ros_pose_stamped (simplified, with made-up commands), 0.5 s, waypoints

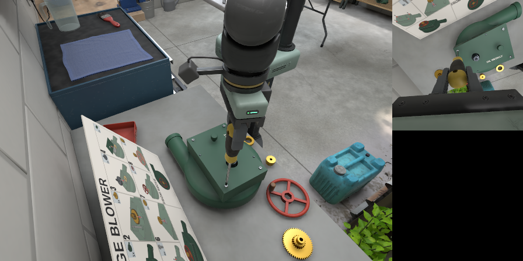R 500 542 294, 4 5 -100, -38 -92 -6, 32. Camera 704 757 629, -32 -59 -74, -87 50 -2
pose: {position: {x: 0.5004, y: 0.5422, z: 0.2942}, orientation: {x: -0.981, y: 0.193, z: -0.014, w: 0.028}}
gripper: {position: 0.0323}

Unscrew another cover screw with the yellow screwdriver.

pose: {position: {x: 0.5010, y: 0.5428, z: 0.2932}, orientation: {x: -0.723, y: 0.690, z: 0.002, w: 0.034}}
gripper: {position: 0.0225}
